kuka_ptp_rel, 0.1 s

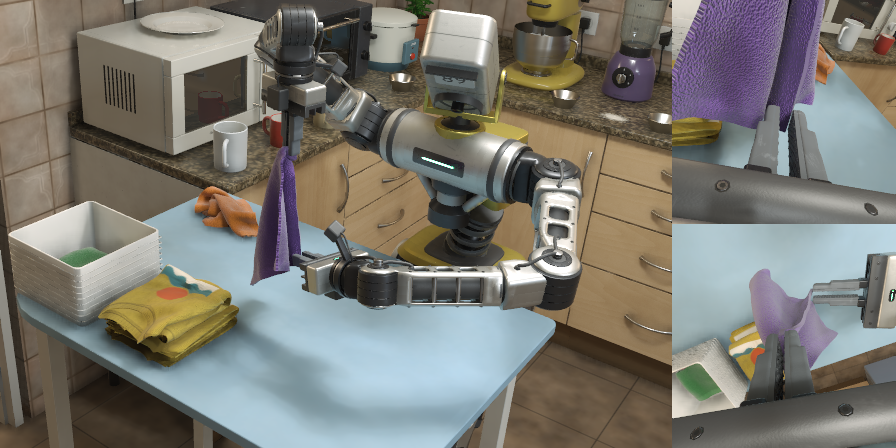R joints 134 17 -102 64 -52 110 -123, 449 -101 346, 0 0 -100, 14 99 0, 4. L joints 82 29 -85 76 -23 60 -82, 473 -43 156, -27 -93 -25, -96 27 0, 10. Torso joints 393. Base. Camera 1507 774 906, -72 -52 -46, -61 79 6

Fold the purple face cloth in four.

R: GRIP(0.0)
L: PTP_REL {A1 0.03, A2 0.15, A3 0.02, A4 0.18, A5 0.00, A6 -0.01, A7 0.07}
L: GRIP(16.7)
